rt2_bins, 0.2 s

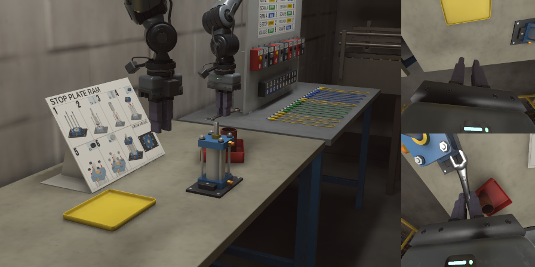R 341 -136 196, 0 0 -100, 98 -20 0, 13. L 303 309 255, 0 0 -100, -32 -95 0, 20. Base. Camera -312 1336 564, 43 -86 -26, -89 -45 1

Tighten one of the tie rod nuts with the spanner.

0 141 136 129 128 128 186 237 128 128 128 128 128 128 200 128 128 128
